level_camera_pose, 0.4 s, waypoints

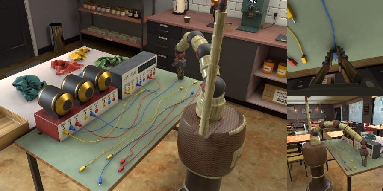R 341 1112 2179, 13 98 12, -69 1 72, 13. Base. Camera 1135, 1 51 86, 100 -1 0
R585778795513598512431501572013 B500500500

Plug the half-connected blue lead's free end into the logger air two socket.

R583765794512598513425501566000
